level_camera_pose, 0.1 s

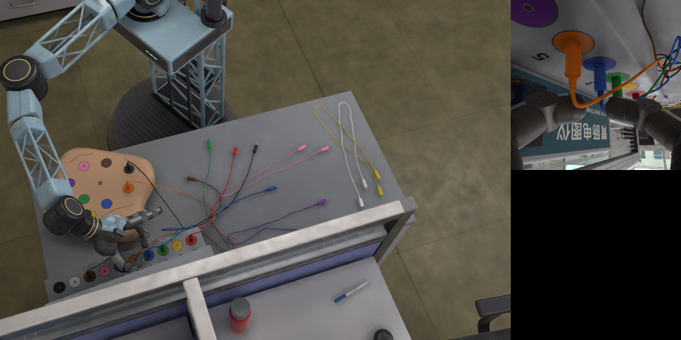R -220 1665 623, 70 71 -7, 16 -6 99, 16, tips 0 -21 158, 30 125 157, 0 19 160, -30 122 160. Base. Camera 1811, 5 88 48, 100 -6 0
R445916406570571493516494599016t500500500i500500500m500500500r500500500 B500500500

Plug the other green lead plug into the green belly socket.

R443907402561578488516502599016i500499500r500504496
